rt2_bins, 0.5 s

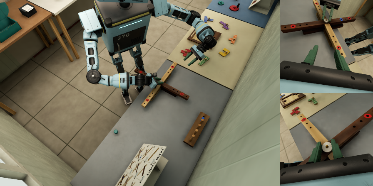R 452 82 85, 1 82 -57, 100 -1 1, 28. L 435 315 165, -1 -77 -64, -100 1 0, 48. Base. Camera 1103 -361 1240, -47 19 -86, 43 90 -4

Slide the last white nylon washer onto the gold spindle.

0 128 128 126 128 128 128 201 128 128 128 128 128 128 144 128 128 128
